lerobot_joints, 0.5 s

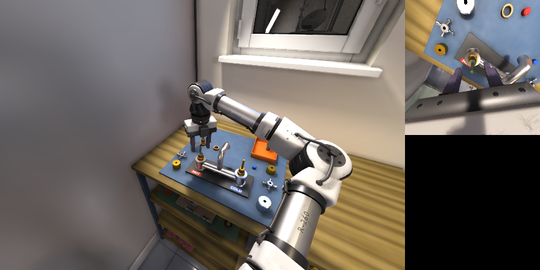R joints 34 101 -76 99 -76 102 -146, 712 146 135, -1 1 -100, 56 -83 -1, 50. Torso joints 498. Base. Camera 255 22 526, 79 20 -58, 25 -97 0
{"j1.pos": 33.9, "j2.pos": 101.1, "j3.pos": -75.8, "j4.pos": 99.2, "j5.pos": -76.0, "j6.pos": 101.8, "j7.pos": -146.2, "grip.pos": 46, "t1.pos": 497.7, "forward.pos": 0.0, "left.pos": 0.0, "turn_left.pos": 0.0}

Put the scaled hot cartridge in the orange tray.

{"j1.pos": 34.2, "j2.pos": 100.0, "j3.pos": -77.0, "j4.pos": 100.3, "j5.pos": -77.1, "j6.pos": 100.7, "j7.pos": -145.8, "grip.pos": 46, "t1.pos": 497.7, "forward.pos": -0.1, "left.pos": 0.0, "turn_left.pos": 0.0}
